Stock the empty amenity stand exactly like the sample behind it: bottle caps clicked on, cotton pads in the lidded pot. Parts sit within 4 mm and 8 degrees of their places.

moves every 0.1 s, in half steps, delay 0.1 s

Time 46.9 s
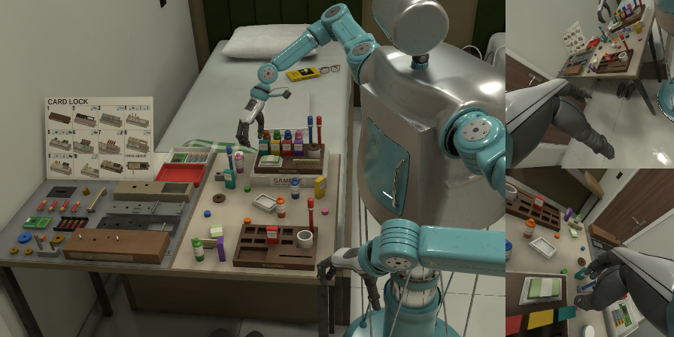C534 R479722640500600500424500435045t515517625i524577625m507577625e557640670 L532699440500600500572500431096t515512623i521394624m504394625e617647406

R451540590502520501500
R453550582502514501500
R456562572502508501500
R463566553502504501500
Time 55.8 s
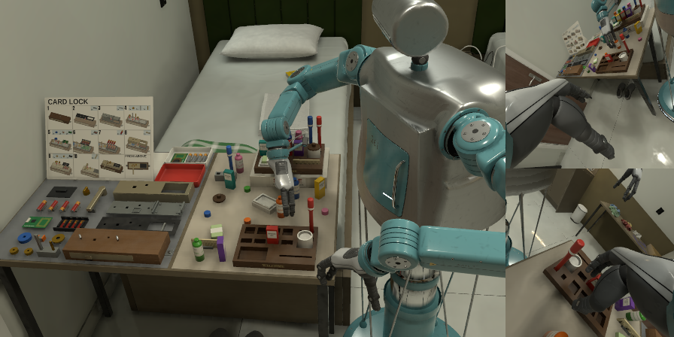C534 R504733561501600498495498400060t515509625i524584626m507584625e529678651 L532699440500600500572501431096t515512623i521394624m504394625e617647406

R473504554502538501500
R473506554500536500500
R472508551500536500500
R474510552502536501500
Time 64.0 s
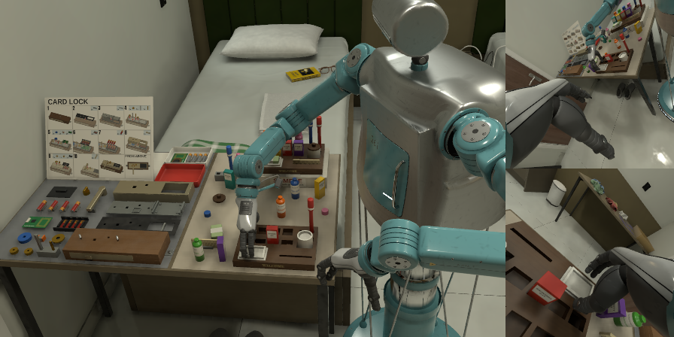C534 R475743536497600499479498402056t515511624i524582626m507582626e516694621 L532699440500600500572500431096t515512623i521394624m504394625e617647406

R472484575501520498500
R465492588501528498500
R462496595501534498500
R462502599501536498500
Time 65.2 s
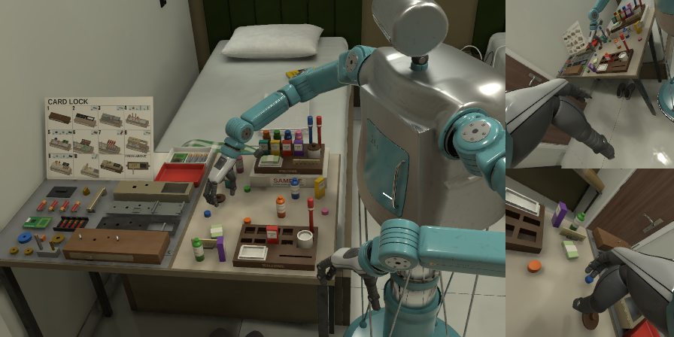C534 R453746596500600500419500441056t515511624i524582626m507582626e529681649 L532699440500600500572500431096t515512623i521394624m504394625e617647406

R475510564500512500500
R482506545
R488504528
R494502513
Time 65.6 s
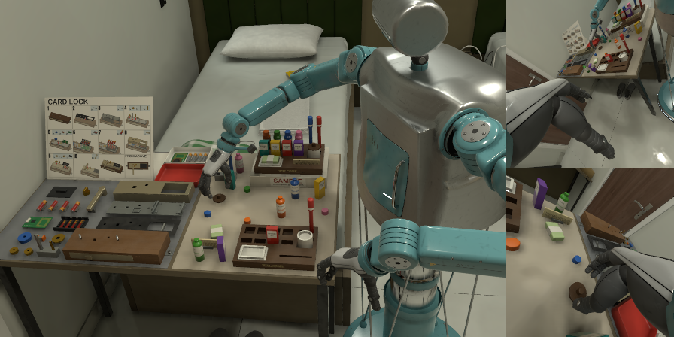C534 R449747604500600500417500444056t515511624i524582626m507582626e530679651 L532699440500600500572500431096t515512623i521394624m504394625e617647406

hold
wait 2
R500510500
R500520500
R502528501
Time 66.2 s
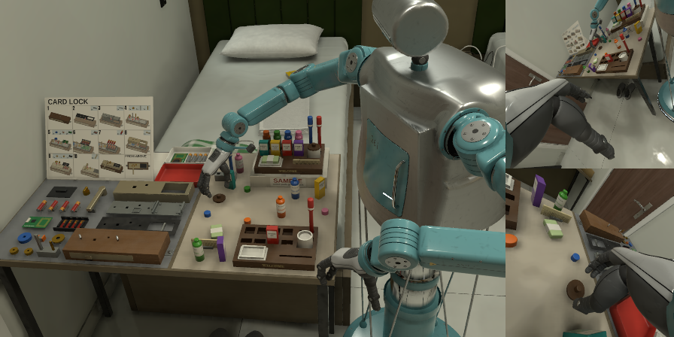C534 R449749604500600500417500444056t515511624i524582626m507582626e529680650 L532699440500600500572500431096t515512623i521394624m504394625e617647406

R502532501t500504500i500497500m500496500
R501530498t500506500i500495500m500494500
R500524500i500495500
Rt500505500i500495500m500494500
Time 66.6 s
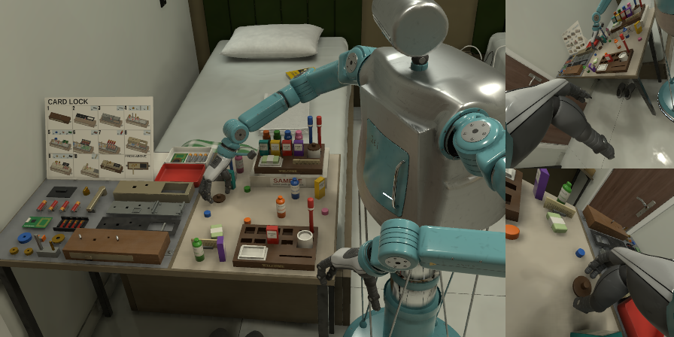C534 R449755604500600500417500444048t515515624i524578626m507578626e529683648 L532699440500600500572500431096t515512623i521394624m504394625e617647406

R500504500t500504500i500494500m500494500
Rt500504500i500494500m500494500
Rt500504500i500494500m500494500
Rt500499500i500499500m500493499
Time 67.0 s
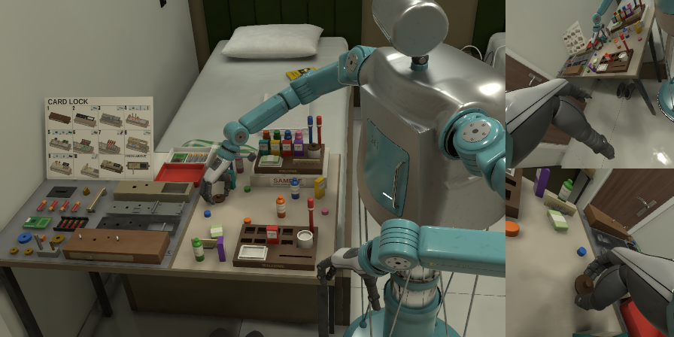C534 R449755604500600500417500444040t515518625i524573626m507573626e529684648 L532699440500600500572500431096t515512623i521394624m504394625e617647406

Rt501503499i499497499m500497498
R502502501t501507499i499497499
R502492501m500499499
R501480498
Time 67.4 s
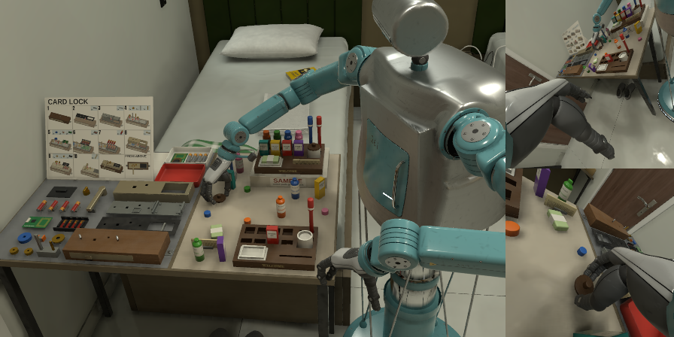C534 R449755604500600500417500444039t515518624i524572625m507572625e530683648 L532699440500600500572500431096t515512623i521394624m504394625e617647406

R502466483
R507458463m500497500
R518452442
R529452423501500498500
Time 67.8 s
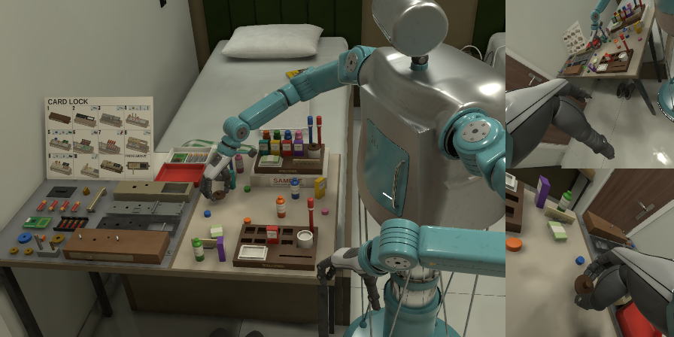C534 R451747597500600500417500444038t515518624i524572625m507572626e529681649 L532699440500600500572500431096t515512623i521394624m504394625e617647406

R536456413502500496500
R542458411502500496500
R550462413502500496500
R556466414503500495500e485516477
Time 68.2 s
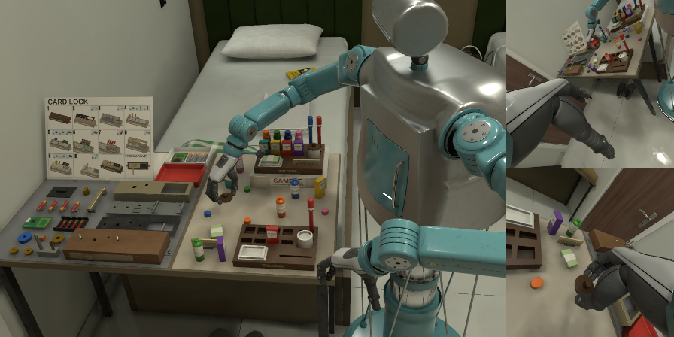C534 R460738579502600502417503444038t515518624i524572625m507572626e528684646 L532699440500600500572500431096t515512623i521394624m504394625e617647406

R560468416
R564468420502500496500
R570472426503500495500
R574474427503500495500
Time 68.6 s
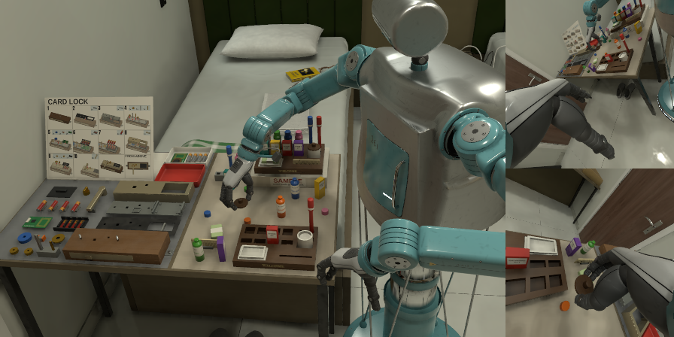C534 R474731562505600503417506445038t515518624i524572625m507572626e524689639 L532699440500600500572500431096t515512623i521394624m504394625e617647406

R577476431503500495500
R581476435
R587480441502498496500t499506499
R589484446503498495500
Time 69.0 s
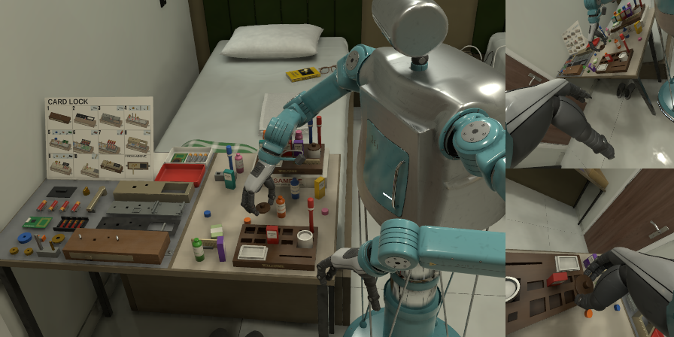C534 R492726548507600505417509445038t515518624i524572625m507572626e523696628 L532699440500600500572500431096t515512623i521394624m504394625e617647406

R591488451
R590494458502500496500
R580502470
R562510479
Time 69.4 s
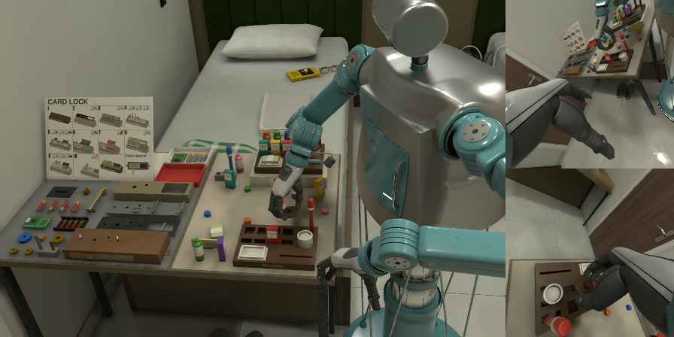C534 R510725539510599506417511445038t514518624i524572625m507572626e524703617 L532699440500600500572500431096t515512623i521394624m504394625e617647406

R537526489
R517542497
R504556500
R502562501e518502522
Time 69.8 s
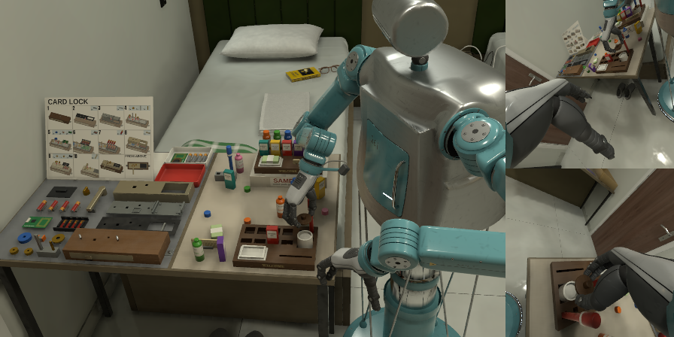C534 R515733538510599506418512445038t514518624i524572625m507572626e529706618 L532699440500600500572500431096t515512623i521394624m504394625e617647406

R500550500
R500532500
R500514500t501506500
hold
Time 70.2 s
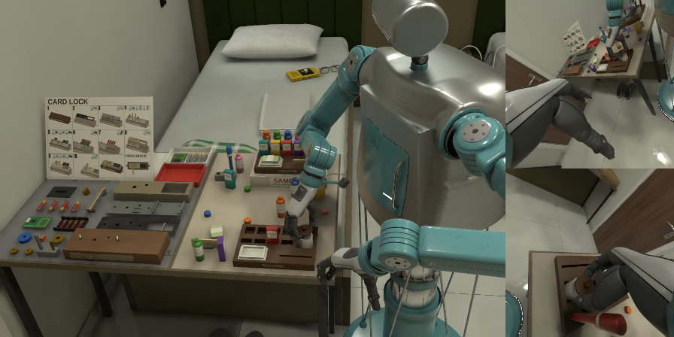C534 R515741538510599506418512445038t514518624i524572625m507572626e531707620 L532699440500600500572500431096t515512623i521394624m504394625e617647406

hold
R498508499498500499500
R497514501
R497512501
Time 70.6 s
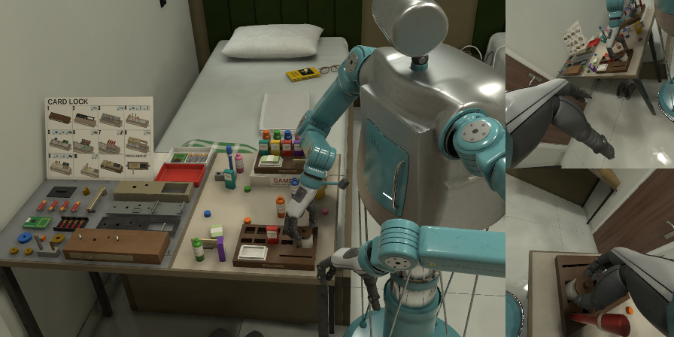C534 R515742538511599505418512444038t514518625i524572625m507572626e532707621 L532699440500600500572500431096t515512623i521394624m504394625e617647406

R496506498497500501500
R499504497495502506500
R502504501493502510500
R505506503492500512500
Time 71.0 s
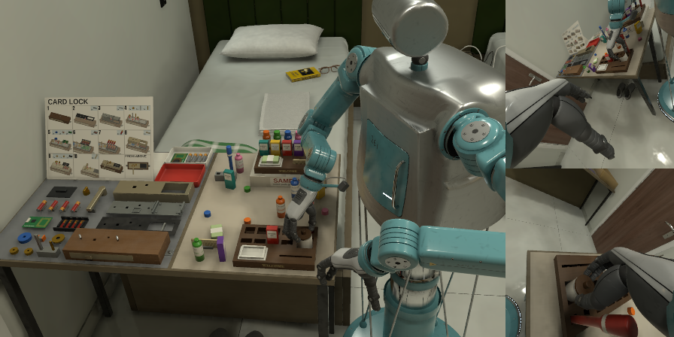C534 R515743538507600502417507445039t514518625i524572625m507572626e533707623 L532699440500600500572500431096t515512623i521394624m504394625e617647406

R504506504491500513500
R503506504494500508500
hold
hold
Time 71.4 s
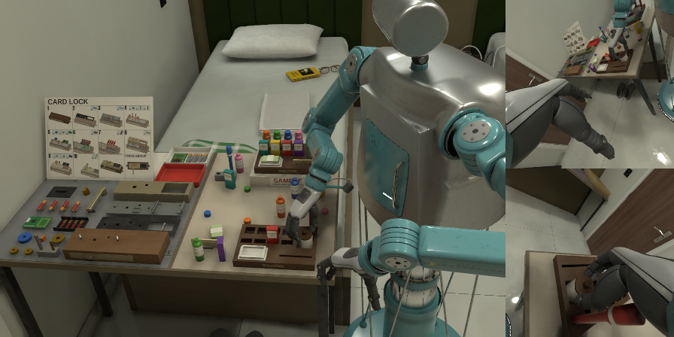C534 R515744538501600498417499445038t514518625i524572625m507572626e536707626 L532699440500600500572500431096t515512623i521394624m504394625e617647406

Rt501504499m499498499
R502502501500498500500t500501500i500499500m500499500
Rt500499500i500501500m500501500
R500500500t500499500i500502500m501502500
Rt500498500i500502500m500502500
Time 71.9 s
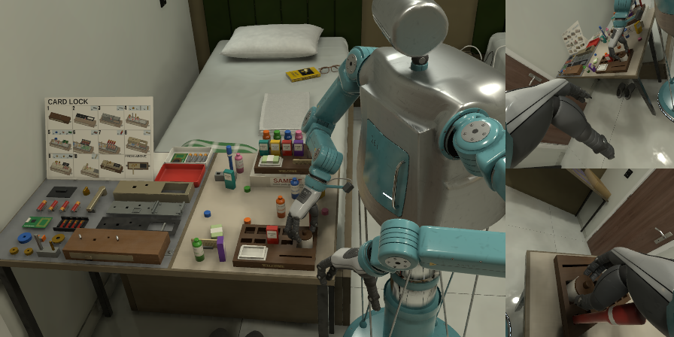C534 R515744538501600498417500444041t514517625i524573626m507573626e536706626 L532699440500600500572500431096t515512623i521394624m504394625e617647406

R500498500t500499500i500501500
R500490500t500497500i500503500m500503500
R500480500500502500500t500498500i500503500m500504500
R501462498t501499500i500503500
R496446498t501501500
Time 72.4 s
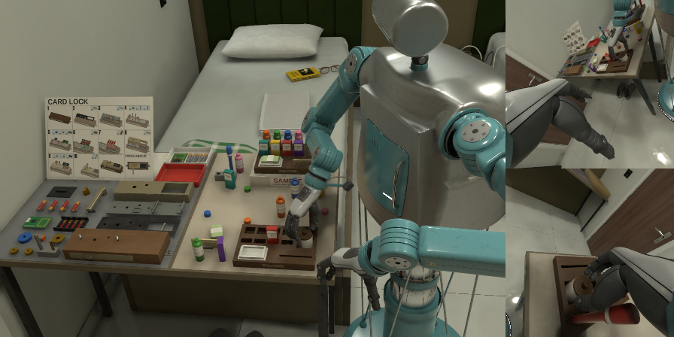C534 R515741538501600498417500445047t514515625i524576626m507577626e535706625 L532699440500600500572500431096t515512623i521394624m504394625e617647406

R481442493500502500500
R465450489500504500500
R441462489502510501500e459488471
R419476489502514501500
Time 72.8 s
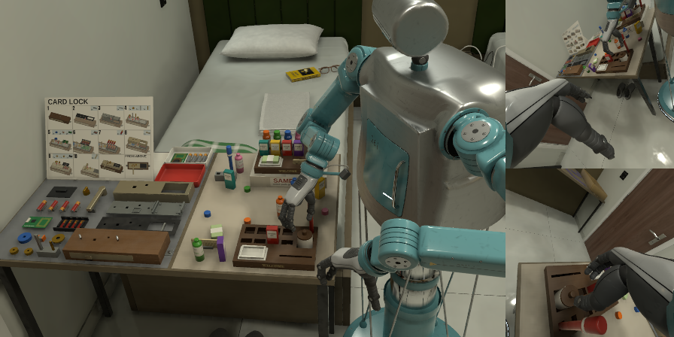C534 R510730536501600498416499446047t515515625i524577626m507578626e528705620 L532699440500600500572500431096t515512623i521394624m504394625e617647406

R404492495502518501500
R399504501500520500500
R398514512500522500500
R399520519500522500500
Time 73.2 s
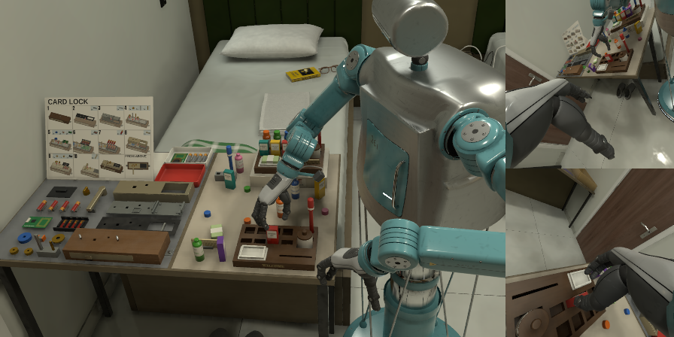C534 R490729536501600499409500458047t515516625i524577626m507578626e522702616 L532699440500600500572500431096t515512623i521394624m504394625e617647406

R403528530501522503500
R408532537501522503500e488486510
R414536547501522503500
R418538553501520503500
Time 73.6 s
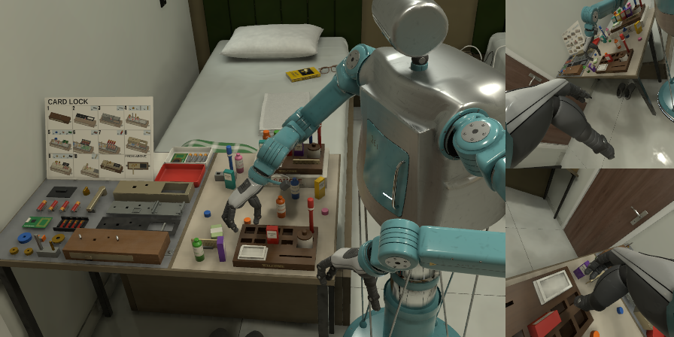C534 R470735543501600499404500474047t515516625i524577626m507578626e520700617 L532699440500600500572500431096t515512623i521394624m504394625e617647406

R424540558502518501500
R432540560500518500500
R447538557499512502500
R463534548499506502500
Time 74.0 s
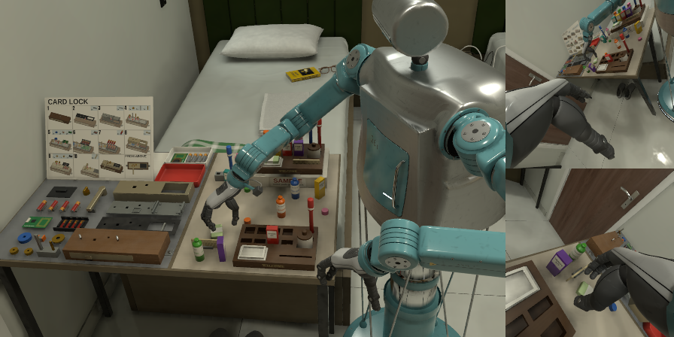C534 R453744556500600500401500487047t515516625i524577626m507578626e520699620 L532699440500600500572500431096t515512623i521394624m504394625e617647406

R478526531
R489520517502502501500
R496510507
R499504502
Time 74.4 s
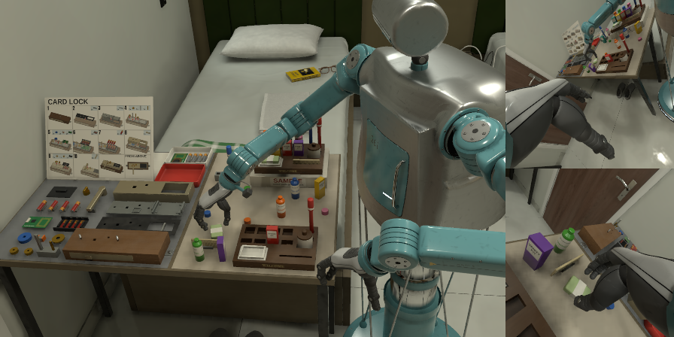C534 R450748561500600500401500489047t515516625i524577626m507578626e520699621 L532699440500600500572500431096t515512623i521394624m504394625e617647406

hold
hold
R500506500
R500514500
R500522500
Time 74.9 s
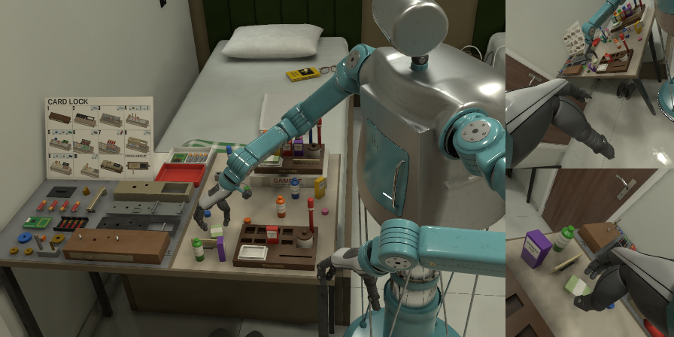C534 R450750561500600500401500489047t515516625i524577626m507578626e521699621 L532699440500600500572500431096t515512623i521394624m504394625e617647406

R500524500t500504500i500497500m500496500
R500522500t500506500i500495500m500494500
R500518500i500495500m500494500
Rt500505500i500494500m500494500
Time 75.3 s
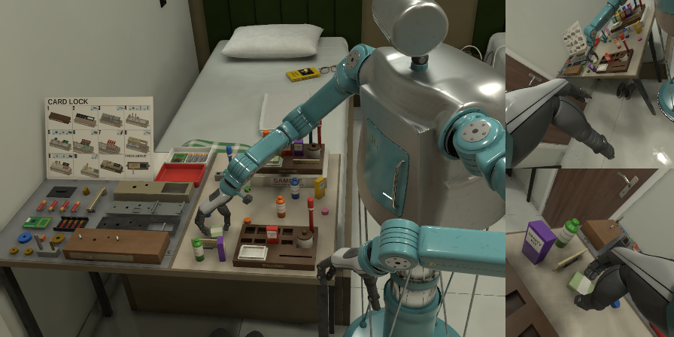C534 R449755561500600500401500489038t515520625i524573626m507573626e522700620 L532699440500600500572500431096t515512623i521394624m504394625e617647406

R501504498t500505500i500494500m500494500
Rt500501500i500494500m500494500
Rt500502499i500499499m500498499
Rt501507498i500498499m500497498
